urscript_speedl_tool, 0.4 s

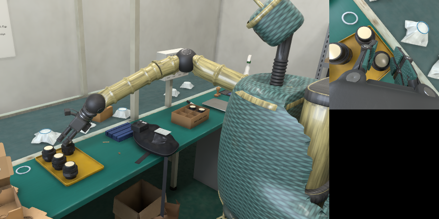R -422 616 1114, -64 77 5, 7 0 100, 42. Base. Camera 1462, 2 38 93, 100 -4 0

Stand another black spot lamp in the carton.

speedl(in_tool([0.086, 0.004, -0.110, 0.00, 0.00, 0.00]), a=5)
rq_move(183)
set_base([0.000, 0.000, 0.000])
